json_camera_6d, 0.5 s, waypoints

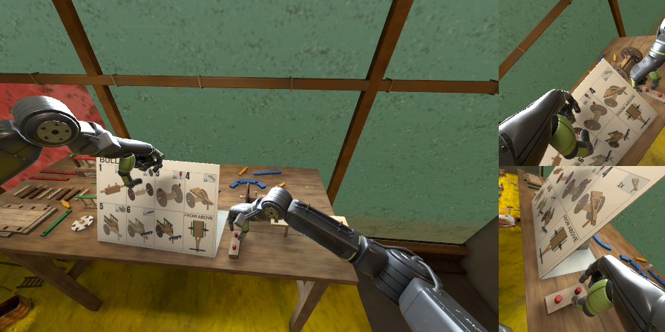R -45 222 602, -19 88 44, -65 -45 61, 15, tips 15 25 124, 15 68 125, 6 43 75, -10 40 66, -21 39 60. L -268 33 478, 0 81 59, -41 54 -73, 21, tips 16 -22 106, 17 -72 108, 6 -43 74, -10 -40 66, -21 -39 59. Base. Camera 580, 0 -81 -58
{"right": {"position": [-0.045, 0.222, 0.602], "rotation": [-0.739, 0.168, -0.652, -0.646, -0.453, 0.615], "gripper": 0.015, "thumb": [0.015, 0.025, 0.124], "index": [0.015, 0.068, 0.125], "middle": [0.006, 0.043, 0.075], "ring": [-0.010, 0.040, 0.066], "little": [-0.021, 0.039, 0.060]}, "left": {"position": [-0.268, 0.033, 0.478], "rotation": [0.910, 0.246, -0.334, -0.415, 0.537, -0.735], "gripper": 0.021, "thumb": [0.016, -0.022, 0.106], "index": [0.017, -0.072, 0.108], "middle": [0.006, -0.043, 0.074], "ring": [-0.010, -0.040, 0.066], "little": [-0.021, -0.039, 0.059]}, "base": [0.000, 0.000, 0.000]}

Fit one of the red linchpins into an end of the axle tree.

{"right": {"position": [-0.045, 0.223, 0.602], "rotation": [-0.732, 0.161, -0.662, -0.651, -0.453, 0.609], "gripper": 0.009, "thumb": [0.015, 0.030, 0.124], "index": [0.015, 0.065, 0.125], "middle": [0.006, 0.043, 0.075], "ring": [-0.010, 0.040, 0.067], "little": [-0.021, 0.040, 0.060]}, "left": {"position": [-0.269, 0.033, 0.478], "rotation": [0.910, 0.246, -0.334, -0.415, 0.537, -0.735], "gripper": 0.022, "thumb": [0.017, -0.021, 0.107], "index": [0.017, -0.072, 0.107], "middle": [0.006, -0.044, 0.073], "ring": [-0.010, -0.040, 0.065], "little": [-0.021, -0.039, 0.060]}, "base": [0.000, 0.000, 0.000]}
